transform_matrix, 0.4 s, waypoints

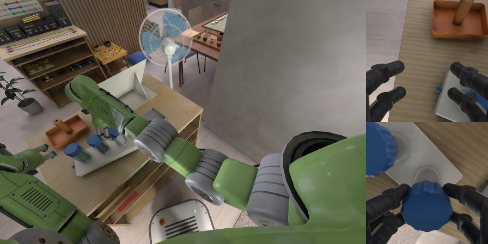R 532 201 157, 0 0 -100, 87 -50 0, 37, tips 19 -27 146, 18 27 145, -18 28 145, -18 -28 145. L 447 471 192, 52 35 -78, 56 -83 1, 55, tips 18 35 147, 18 -36 146, -18 -35 147, -18 36 147. Base. Camera 103 -18 713, 56 -16 -81, -28 -96 0
right matrix: 0.500 0.866 -0.002 0.532 0.866 -0.500 0.004 0.201 0.003 -0.004 -1.000 0.157; gripper: 0.037; thumb: 0.019 -0.027 0.146; index: 0.018 0.027 0.145; middle: -0.018 0.028 0.145; ring: -0.018 -0.028 0.145
left matrix: 0.642 0.563 0.520 0.447 0.443 -0.827 0.348 0.471 0.626 0.007 -0.780 0.192; gripper: 0.055; thumb: 0.018 0.035 0.147; index: 0.018 -0.036 0.146; middle: -0.018 -0.035 0.147; ring: -0.018 0.036 0.147
base: 0.000 0.000 0.000

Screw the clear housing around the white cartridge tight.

right matrix: 0.499 0.867 -0.012 0.532 0.867 -0.499 0.001 0.201 -0.005 -0.011 -1.000 0.152; gripper: 0.022; thumb: 0.017 0.006 0.132; index: 0.022 -0.020 0.119; middle: -0.014 -0.021 0.116; ring: -0.014 0.020 0.118
left matrix: 0.645 0.561 0.519 0.447 0.434 -0.828 0.356 0.471 0.629 -0.005 -0.778 0.192; index: 0.018 -0.035 0.147; middle: -0.018 -0.034 0.146; ring: -0.018 0.035 0.147
base: 0.000 0.000 -0.001
